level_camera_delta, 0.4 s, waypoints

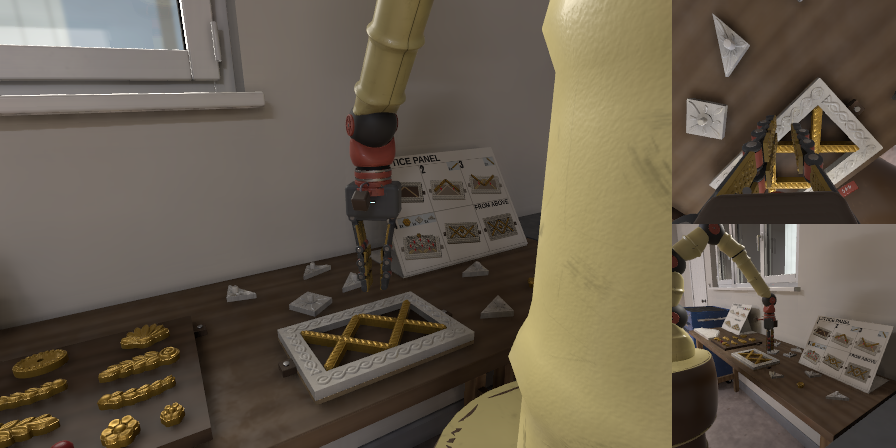R 60 284 622, 0 100 0, 96 0 -29, 19. Base. Camera 1160, -1 27 96, 100 5 0

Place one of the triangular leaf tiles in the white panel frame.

R469505620500494501500 B500500500
